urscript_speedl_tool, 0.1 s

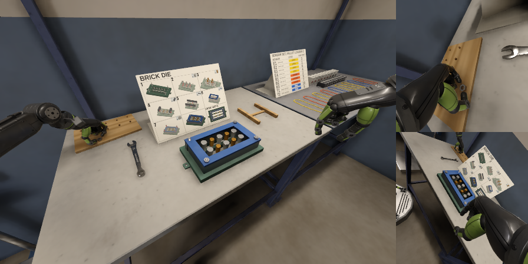R 357 237 293, 0 100 0, -87 0 50, 19, tips 15 23 124, 15 71 126, 7 43 74, -10 40 66, -21 40 60. L -449 424 479, -1 100 0, -24 0 -97, 15, tips 18 -26 106, 17 -68 107, 6 -44 74, -10 -40 66, -21 -39 60. Base. Camera 439, 0 62 78, 100 0 0

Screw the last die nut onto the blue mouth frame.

speedl(in_tool([0.000, 0.000, 0.000, 0.00, 0.00, 0.00]), a=5) # right
rq_move(204) # right
set_thumb([0.000, 0.000, 0.000]) # right
set_index([0.000, 0.000, 0.000]) # right
set_middle([0.000, 0.000, 0.000]) # right
set_ring([0.000, 0.000, 0.000]) # right
set_little([0.000, 0.000, 0.000]) # right
speedl(in_tool([0.007, 0.004, 0.016, 0.00, 0.00, 0.00]), a=5) # left
rq_move(215) # left
set_thumb([0.000, 0.000, 0.000]) # left
set_index([0.000, 0.000, 0.000]) # left
set_middle([0.000, 0.000, 0.000]) # left
set_ring([0.000, 0.000, 0.000]) # left
set_little([0.000, 0.000, 0.000]) # left
set_base([0.000, 0.000, 0.00])
